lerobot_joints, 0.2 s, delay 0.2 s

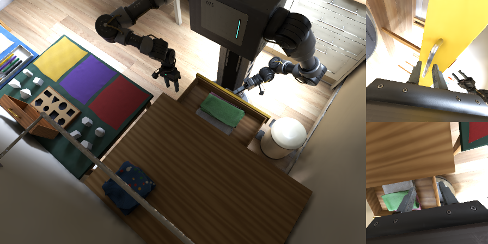R joints 82 26 -113 137 -67 -39 15, 357 -143 891, 20 21 -96, 0 -98 -21, 58. L joints -25 30 -90 86 66 16 -60, 89 124 710, 81 -47 -36, 40 0 91, 27. Torso joints 798. Base. Camera 775 355 1949, -25 -28 -93, -61 79 -8
{"right_j1.pos": 82.0, "right_j2.pos": 26.5, "right_j3.pos": -113.1, "right_j4.pos": 136.8, "right_j5.pos": -66.8, "right_j6.pos": -39.1, "right_j7.pos": 14.8, "right_grip.pos": 53, "left_j1.pos": -24.7, "left_j2.pos": 30.0, "left_j3.pos": -89.8, "left_j4.pos": 86.2, "left_j5.pos": 66.4, "left_j6.pos": 15.8, "left_j7.pos": -59.5, "left_grip.pos": 25, "t1.pos": 798.0, "forward.pos": 0.0, "left.pos": 0.0, "turn_left.pos": 0.0}

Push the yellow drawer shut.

{"right_j1.pos": 81.9, "right_j2.pos": 26.5, "right_j3.pos": -113.1, "right_j4.pos": 136.7, "right_j5.pos": -66.8, "right_j6.pos": -39.0, "right_j7.pos": 14.7, "right_grip.pos": 52, "left_j1.pos": -23.6, "left_j2.pos": 29.5, "left_j3.pos": -89.5, "left_j4.pos": 86.3, "left_j5.pos": 65.3, "left_j6.pos": 14.5, "left_j7.pos": -59.8, "left_grip.pos": 25, "t1.pos": 798.0, "forward.pos": 0.0, "left.pos": 0.0, "turn_left.pos": 0.0}
